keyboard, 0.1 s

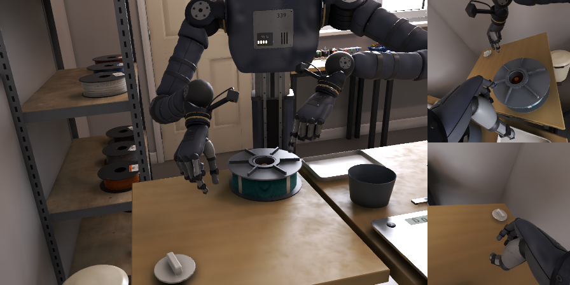R -36 408 776, 28 95 -16, -49 -1 -87, 20, tips 15 23 124, 16 71 125, 6 43 74, -10 40 66, -22 39 60. L 214 388 946, -11 99 8, 68 2 73, 71, tips 15 12 123, 15 -105 124, 7 -43 74, -10 -40 66, -22 -39 60. Base. Camera 502, -2 37 93, 100 6 0

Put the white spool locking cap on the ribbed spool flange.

R> a9 f4 s21 e3 l1 L> d3 f1 w1 e6 l1
